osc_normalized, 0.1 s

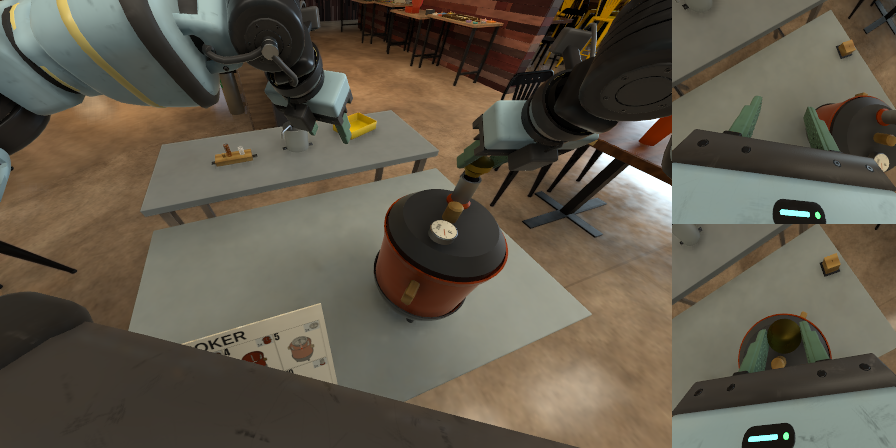R 545 -149 418, 57 11 -81, 20 -98 0, 43. L 571 112 427, 55 -15 -82, -26 -97 0, 59. Base. Head 12 49. Camera 182 16 627, 64 14 -75, 21 -98 0

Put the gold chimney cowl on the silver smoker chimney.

[0.000, -0.001, -0.030, 0.000, 0.000, 0.000, 0.39, 0.000, 0.000, 0.000, 0.000, 0.000, 0.000, -0.08, 0.000, 0.000, 0.000, 0.000, 0.000]
